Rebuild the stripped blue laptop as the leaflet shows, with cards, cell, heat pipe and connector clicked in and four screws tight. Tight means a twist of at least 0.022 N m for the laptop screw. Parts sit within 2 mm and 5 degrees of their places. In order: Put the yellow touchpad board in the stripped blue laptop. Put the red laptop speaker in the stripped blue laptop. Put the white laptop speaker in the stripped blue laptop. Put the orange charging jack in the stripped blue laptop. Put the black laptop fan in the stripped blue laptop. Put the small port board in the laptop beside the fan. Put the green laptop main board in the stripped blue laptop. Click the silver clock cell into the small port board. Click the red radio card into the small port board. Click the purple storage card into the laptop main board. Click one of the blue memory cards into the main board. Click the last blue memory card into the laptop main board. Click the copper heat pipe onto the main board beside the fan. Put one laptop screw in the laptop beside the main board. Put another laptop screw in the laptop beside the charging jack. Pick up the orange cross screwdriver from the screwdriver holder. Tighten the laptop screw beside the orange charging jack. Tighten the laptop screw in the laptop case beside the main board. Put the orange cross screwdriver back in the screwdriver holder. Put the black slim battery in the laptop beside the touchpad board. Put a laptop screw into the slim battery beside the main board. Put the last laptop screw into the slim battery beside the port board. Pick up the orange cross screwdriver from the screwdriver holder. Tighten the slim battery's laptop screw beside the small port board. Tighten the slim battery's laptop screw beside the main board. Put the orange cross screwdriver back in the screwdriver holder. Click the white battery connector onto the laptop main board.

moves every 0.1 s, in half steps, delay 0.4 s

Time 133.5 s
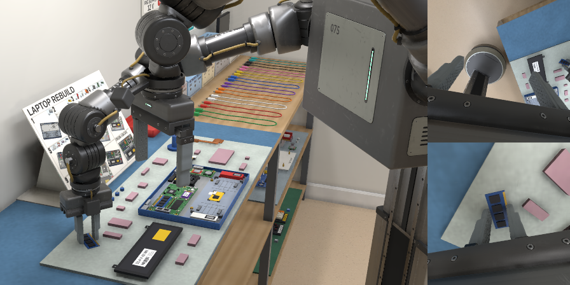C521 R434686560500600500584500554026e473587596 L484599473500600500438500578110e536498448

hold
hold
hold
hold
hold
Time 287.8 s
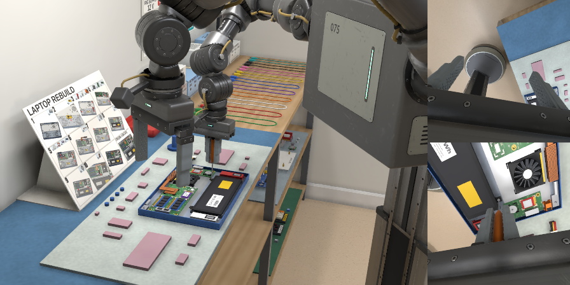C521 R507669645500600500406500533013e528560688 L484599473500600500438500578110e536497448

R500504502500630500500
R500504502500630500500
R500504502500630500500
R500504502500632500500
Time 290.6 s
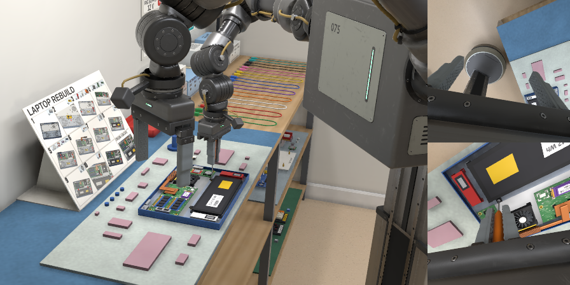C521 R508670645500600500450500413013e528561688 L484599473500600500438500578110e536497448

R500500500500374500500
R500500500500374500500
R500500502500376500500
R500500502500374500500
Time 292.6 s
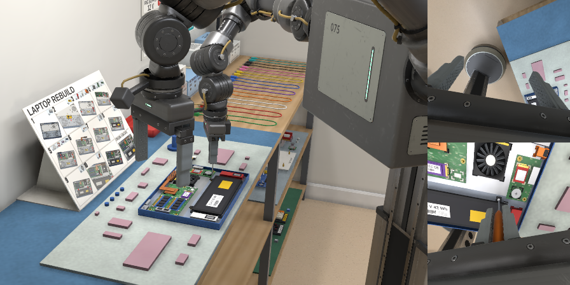C521 R507669645500600500475500597013e528560688 L484599473500600500438500578110e536497448

R502498500500374500500
R502500500500374502500
R500502498500384500500
R500504500500438500500
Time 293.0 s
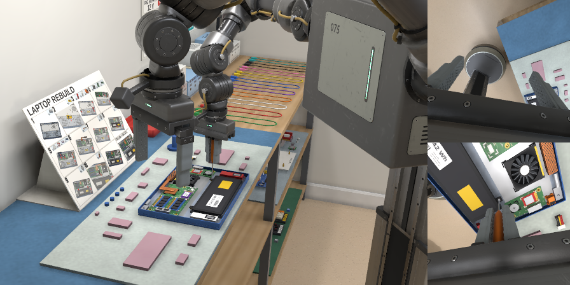C521 R507669645500600500410500544013e528560688 L484599473500600500438500578110e536497448

R500508500500502500500
R500508500500566500500
R500504500500606500500
R500504500500624500500
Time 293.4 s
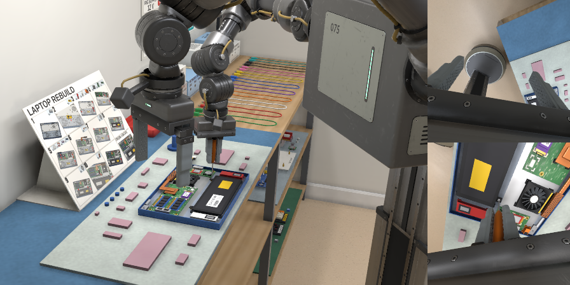C521 R508669645500600500408500462013e528560688 L484599473500600500438500578110e536497448

R500504500498630500500
R500504500498632500500
R500504500500630500500
R500504500500630498500
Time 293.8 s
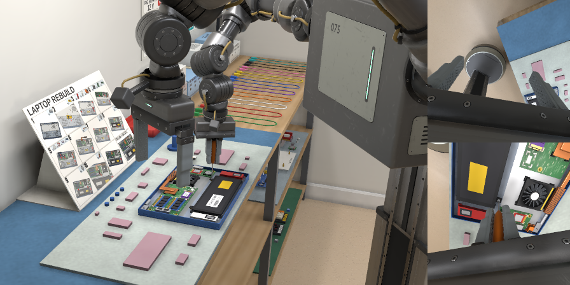C521 R507670645500600500400500491013e528561688 L484599472500600500438500578110e536497448

R500504500500630498500
R500504502500632500500
R500504502500632500500
R502504502500632500500
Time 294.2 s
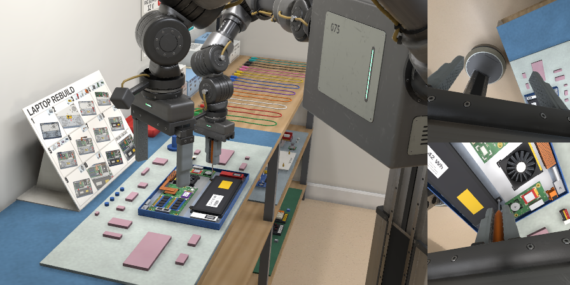C521 R507670645500600500430500571013e528560688 L484599472500600500438500578110e536497448

R502504502500632500500
R502504502500630500500
R502504500500630498500
R502504500500630498500
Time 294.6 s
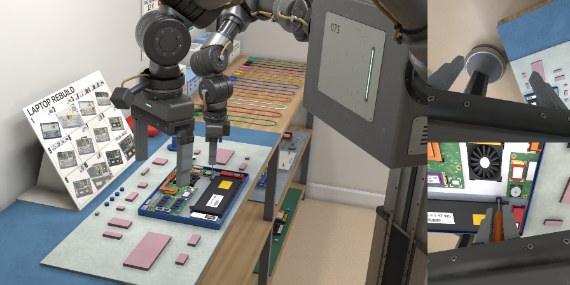C521 R507670646500600500511500599013e528560688 L484599472500600500438500578110e536497448

R502504500500630498500
R502504500500632500500
R502504500500624500500
R502504500500582500500
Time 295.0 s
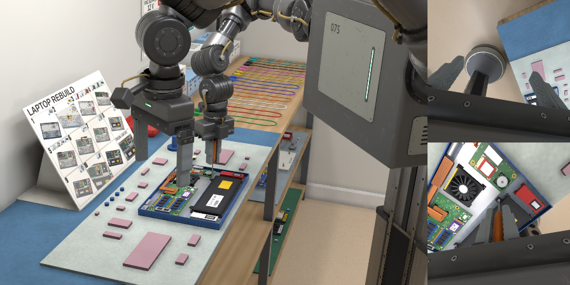C521 R507670646500600500585500553013e528560688 L484599472500600500438500578110e536497448

R502504500498536498500
hold
hold
hold
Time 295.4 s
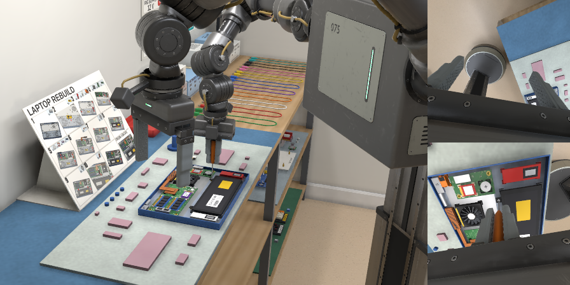C521 R508670646500600500595500469013e528560688 L484599472500600500438500578110e536497448

R502508500500532500500
R502510500500562498500
R502512498500580498500
R502512498500582498500
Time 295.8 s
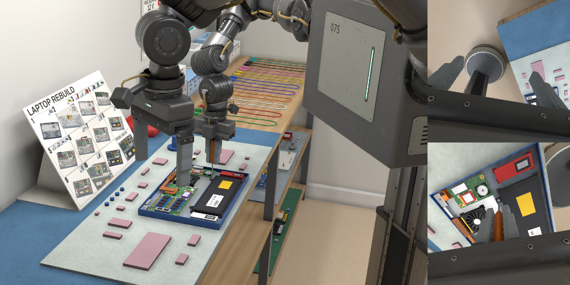C521 R508670646500600499589500455013e528560688 L484599473500600500438500578110e536497448

R502512500498582498500
R502512500498582498500
R502512500498582500500
R502512498500582500500
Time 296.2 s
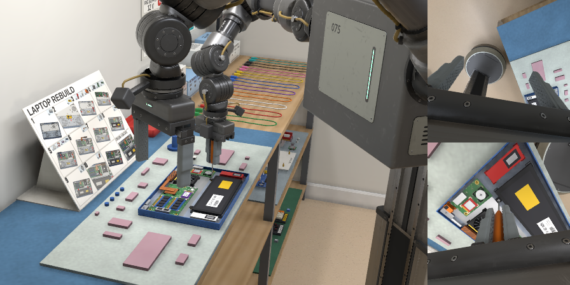C521 R508670646500600500569500428013e528560688 L485599472500600500438500578110e536497448

R502512498498582498500
R498502502500488500500
hold
hold
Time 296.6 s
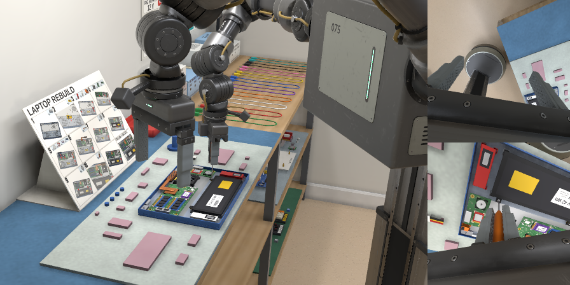C521 R508670646500600500521500402013e528560688 L484599472500600500438500578110e536497448

hold
hold
R502486500
R500472498500496500500
